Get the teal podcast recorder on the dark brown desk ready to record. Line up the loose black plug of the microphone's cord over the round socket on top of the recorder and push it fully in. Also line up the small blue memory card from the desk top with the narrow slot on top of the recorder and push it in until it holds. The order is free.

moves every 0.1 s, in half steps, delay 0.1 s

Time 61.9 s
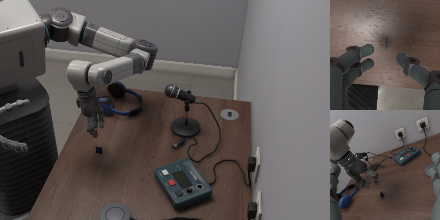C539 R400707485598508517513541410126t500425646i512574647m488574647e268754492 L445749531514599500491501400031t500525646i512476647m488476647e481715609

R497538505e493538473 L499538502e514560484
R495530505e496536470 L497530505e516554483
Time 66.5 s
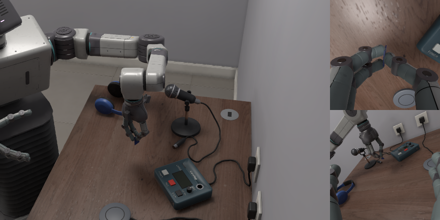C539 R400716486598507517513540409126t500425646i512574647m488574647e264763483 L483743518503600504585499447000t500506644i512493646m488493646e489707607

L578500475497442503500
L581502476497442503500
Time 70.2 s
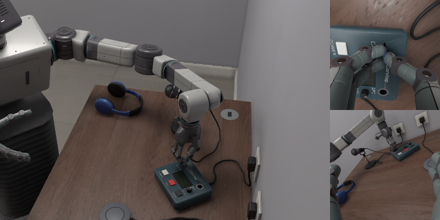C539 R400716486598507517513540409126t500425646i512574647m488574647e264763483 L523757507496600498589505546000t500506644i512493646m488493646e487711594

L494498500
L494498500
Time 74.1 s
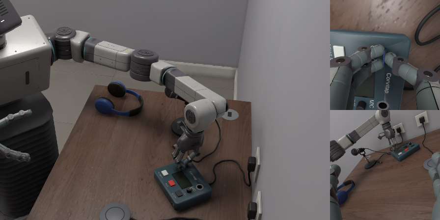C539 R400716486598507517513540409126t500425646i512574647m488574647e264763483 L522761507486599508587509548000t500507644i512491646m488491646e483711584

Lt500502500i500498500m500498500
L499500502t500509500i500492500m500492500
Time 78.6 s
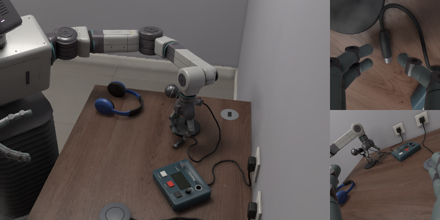C539 R400716486598507517513540409126t500425646i512574647m488574647e265763483 L520762546491599493559500420035t500527645i512475647m488475646e487714636

hold
L498498501
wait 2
L496496499
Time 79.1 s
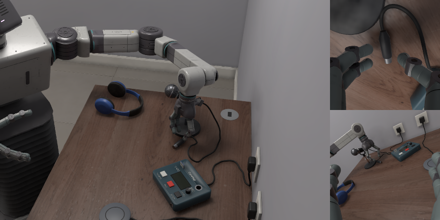C539 R400716486598507517513540409126t500425646i512574647m488574647e265763483 L520762546491599493559500420035t500527645i512475647m488475646e487714636

hold
hold
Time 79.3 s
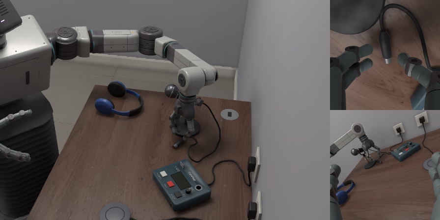C539 R400716486598507517513540409126t500425646i512574647m488574647e264763483 L520762545491599493559500420035t500527645i512475647m488475646e487714636

hold
L501508502500502500500
L501520502500506500500
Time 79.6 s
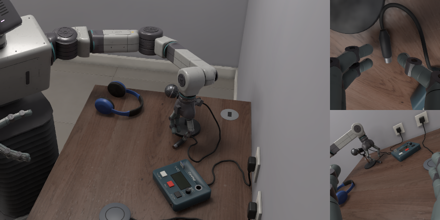C539 R400716486598507517513540409126t500425646i512574647m488574647e265763483 L520762545491599493559500419035t500527645i512475647m488475646e487714635

L501528502
L500528500
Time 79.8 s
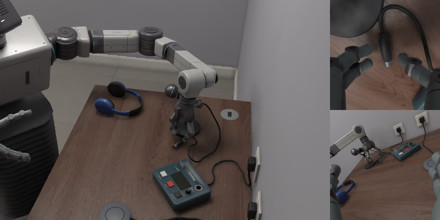C539 R400716486598507517513540409126t500425646i512574647m488574647e265763483 L520765546490599493557500418035t500527645i512475647m488475646e487714635

L498526501
L498520501e502502491
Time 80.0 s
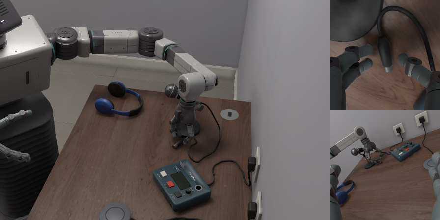C539 R400716486598507517513540409126t500425646i512574647m488574647e264763483 L520768545490599493557500418035t500527645i512475647m488475646e487715635

L498510501e502498493
L498500501
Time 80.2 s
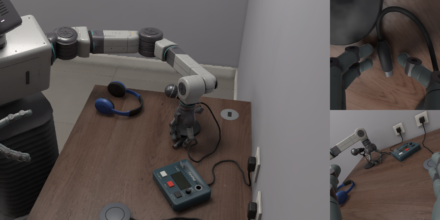C539 R400716486598507517513540409126t500425646i512574647m488574647e264763483 L520771545490599493557500418035t500527645i512475647m488475646e487716635

hold
hold
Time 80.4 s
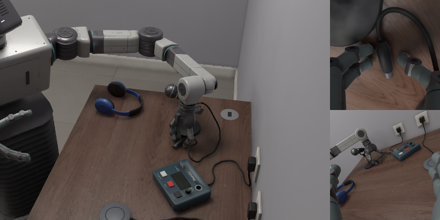C539 R400716486598507517513540409126t500425646i512574647m488574647e265764483 L520771546490599493557500418035t500527645i512475647m488475646e487715636

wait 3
L498494501
hold
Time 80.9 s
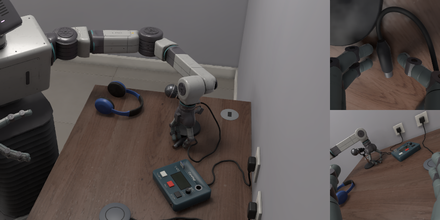C539 R400716486598507517513540409126t500425646i512574647m488574647e265763483 L520771545490599493557500418035t500527645i512475647m488475646e487715636

hold
hold
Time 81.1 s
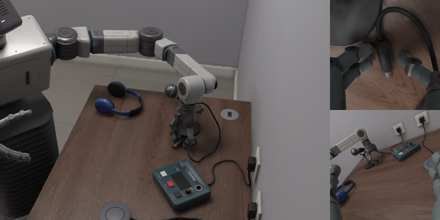C539 R400716486598507517513540409126t500425646i512574647m488574647e265763483 L520770545490599493557500418035t500527645i512475647m488475646e487715636

Lt500498500i500503500m500502500
Lt500496500i500506500m500504500
Lt500496500m500504500
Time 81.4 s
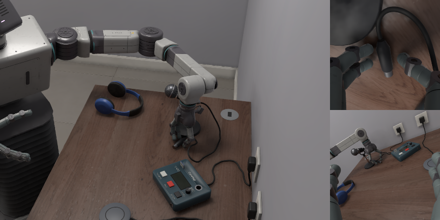C539 R400716486598507517513540409126t500425646i512574647m488574647e265763483 L520770545490599493557500418033t500526645i512476647m488475646e487715636

Lt500496500i500506499m500504500
Lt500496500i500506499m500504500
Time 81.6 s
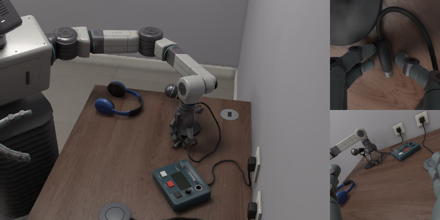C539 R400716486598507517513540409126t500425646i512574647m488574647e265763483 L520770545490599493557500418027t500523645i512480647m488478646e487715636

Lt500496500i500505500m500504500
Lt500496500i500504500m500504500
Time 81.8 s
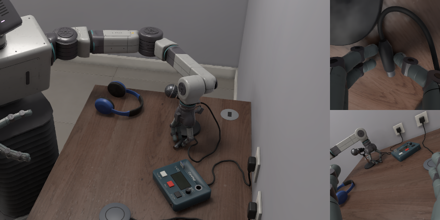C539 R400716486598507517513540409126t500425646i512574647m488574647e265763483 L520770545490599493557500418022t500521645i512483646m488480646e487715636

Lt500501500i500499500m500504500
Lm500504500
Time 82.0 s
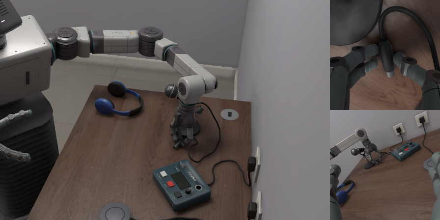C539 R400716486598507517513540409126t500425646i512574647m488574647e265763483 L520770545490599493557500418020t500520646i512483647m488483646e487715636

Lm500504500
Lm500504500
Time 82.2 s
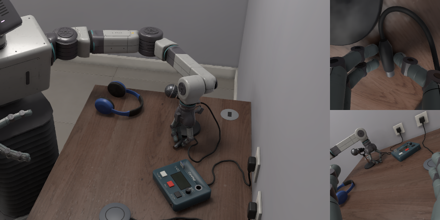C539 R400716486598507517513540409126t500425646i512574647m488574647e265763483 L520770545490599493557500418021t500521645i512482647m488485646e487715636

Lm500504500
Lm500504500
Lm500504500
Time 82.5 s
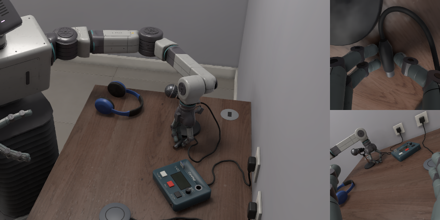C539 R400716486598507517513540409126t500425646i512574647m488574647e265763483 L520770545490599493557500418020t500522645i512482647m488488646e487715636

Lm500505500
Lt500499500i500501500m500501500
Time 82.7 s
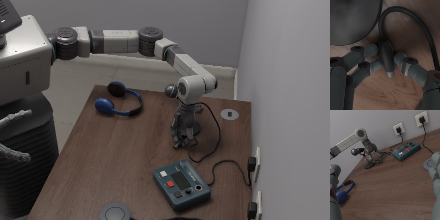C539 R400716486598507517513540409126t500425646i512574647m488574647e265763483 L520770545490599493557500418019t500522645i512482647m488489647e487715636

Lt500486495i500511496m500509495
Lt500473488i500520492m500518490
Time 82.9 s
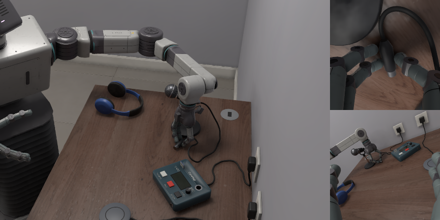C539 R400716486598507517513540409126t500425646i512574647m488574647e265763483 L520770545490599493557500418019t500522645i512482647m488491647e487715636

Lt500467482i500525488m500525486
hold
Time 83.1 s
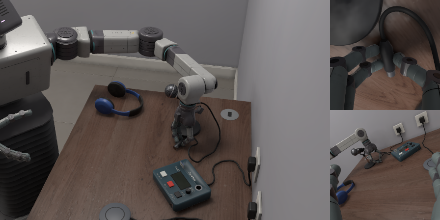C539 R400716486598507517513540409126t500425646i512574647m488574647e265763483 L520771545490599493557500418014t500519645i512485646m488491646e487715636

L496494501t500468482i500524488m500526485
L494486500t500469483m500526486
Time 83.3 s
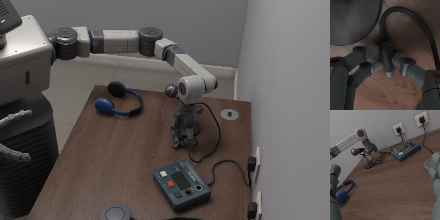C539 R400716486598507517513540409126t500425646i512574647m488574647e265763483 L520770545490599493557500418012t500518644i512486645m488491646e487715636

L493472496
L484448488501502496500
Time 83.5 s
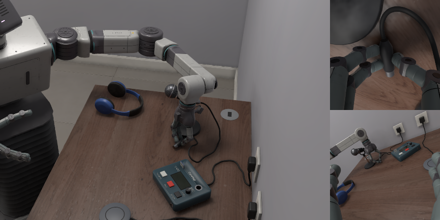C539 R400716486598507517513540409126t500425646i512574647m488574647e265763483 L520770545490599493557500418012t500518644i512486645m488491646e487715636

L475432476501502489500
L481422451506504478500
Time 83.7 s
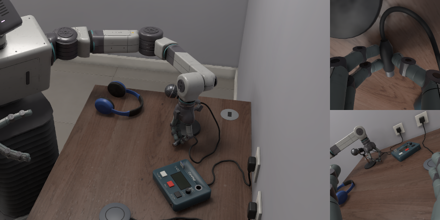C539 R400716486598507517513540409126t500425646i512574647m488574647e265763483 L519765544491599493557499418012t500518644i512486645m488491646e487714635

L491424428511508466500
L502432410514510459500
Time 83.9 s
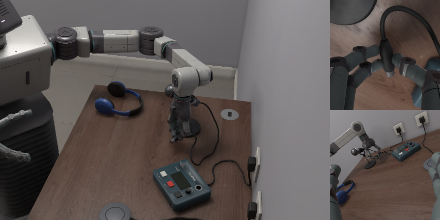C539 R400716486598507517513540409126t500425646i512574647m488574647e265763483 L517758540498600495556497417012t500518644i512486645m488491646e488712632

L510442406515508455500
L516450407518508454500
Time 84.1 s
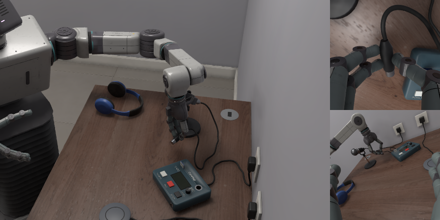C539 R400716486598507517513540409126t500425646i512574647m488574647e265763483 L518751531512599500552493415012t500518644i512486645m488491646e489710622

L516458408520512453500
L518472412523514454500
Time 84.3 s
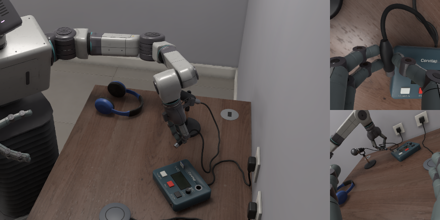C539 R400716486598507517513540409126t500425646i512574647m488574647e265763483 L520746521529596505548490413012t500518644i512486645m488491646e489707610

L518482414525514456500e473470385
L518494422528514457500
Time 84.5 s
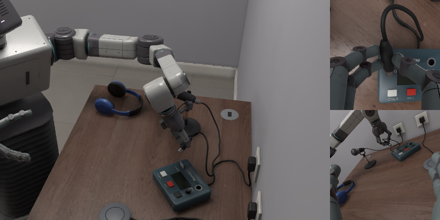C539 R400716486598507517513540409126t500425646i512574647m488574647e265763483 L522743512544589511542490410012t500518644i512486645m488491646e488704599

L517500427530516459500
L518510429531516461500
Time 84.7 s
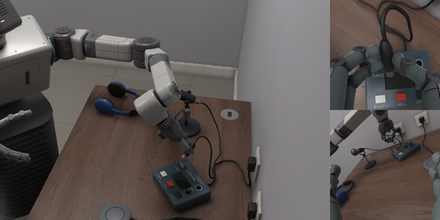C539 R400716486598507517513540409126t500425646i512574647m488574647e264763483 L525741503558580517537494407012t500518644i512486645m488491646e484701588

L518512429531516461500e445494399
L516514438529516461500e443498406
